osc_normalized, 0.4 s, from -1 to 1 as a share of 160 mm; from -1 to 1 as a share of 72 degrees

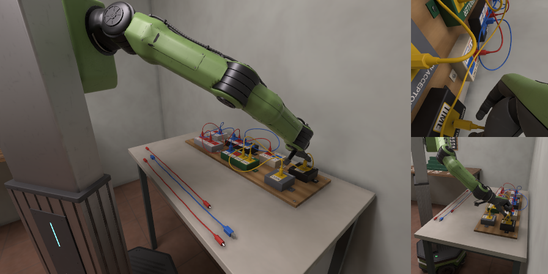R 326 -724 895, 36 -65 -67, 87 49 -1, 11, tips 15 28 124, 15 66 126, 7 42 73, -10 40 65. Base. Camera -451 -538 1258, 90 26 -36, 27 -96 -2

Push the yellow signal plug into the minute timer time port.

[-0.002, 0.007, -0.018, -0.001, -0.001, -0.008, 1.00, -0.003, 0.021, -0.003, 0.005, -0.034, 0.001, 0.000, 0.000, 0.000, 0.000, 0.000, 0.000, 0.000, 0.000, 0.000]
